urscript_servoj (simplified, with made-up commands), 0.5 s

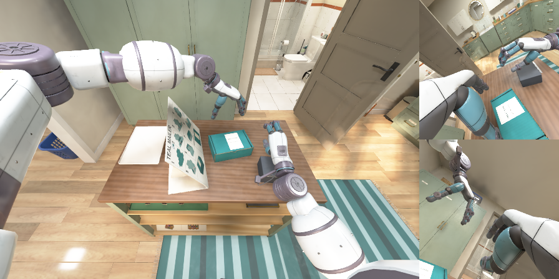R joints -6 31 -10 128 125 28 -103, 592 -259 1060, 89 -3 -45, 45 -2 90, 50, tips 21 23 153, 30 93 154, 6 93 154. L joints 100 27 -101 90 105 -45 -21, 689 -87 1103, 0 0 -100, -23 97 0, 119, tips 22 13 152, 30 -129 154, 5 -130 154. Torso joints 567. Base. Head 0 47. Camera 109 0 1547, 68 0 -73, 0 -100 0
right: servoj([-0.1015, 0.5380, -0.1734, 2.2288, 2.1817, 0.4906, -1.7997])
right: rq_move(149)
right: set_thumb([0.021, 0.023, 0.153])
right: set_index([0.030, 0.093, 0.154])
right: set_middle([0.006, 0.093, 0.154])
left: servoj([1.7505, 0.4764, -1.7628, 1.5674, 1.8369, -0.7813, -0.3621])
left: rq_move(0)
left: set_thumb([0.022, 0.013, 0.152])
left: set_index([0.030, -0.129, 0.154])
left: set_middle([0.005, -0.130, 0.154])
set_torso([0.567])
set_base([0.000, 0.000, 0.0000])
set_head([0.0008, 0.8209])

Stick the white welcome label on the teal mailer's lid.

halt
